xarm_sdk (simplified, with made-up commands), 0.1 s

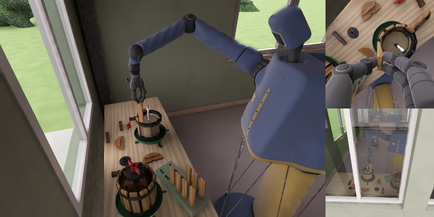R 859 -205 449, -1 -4 -100, -34 -94 4, 5, tips 0 -14 176, 15 14 178, -15 15 177. Base. Camera 471 882 1095, 17 -83 -54, -98 -18 -4
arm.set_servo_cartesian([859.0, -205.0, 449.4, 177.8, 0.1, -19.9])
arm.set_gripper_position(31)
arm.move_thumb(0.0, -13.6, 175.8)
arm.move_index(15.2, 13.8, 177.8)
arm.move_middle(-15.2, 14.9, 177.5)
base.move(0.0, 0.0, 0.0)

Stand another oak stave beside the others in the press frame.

arm.set_servo_cartesian([858.9, -205.4, 435.5, 177.9, 0.0, -19.9])
arm.set_gripper_position(0)
arm.move_thumb(0.0, 12.8, 161.3)
arm.move_index(15.2, -8.0, 167.0)
arm.move_middle(-15.2, -6.9, 167.7)
base.move(0.0, 0.1, 0.0)
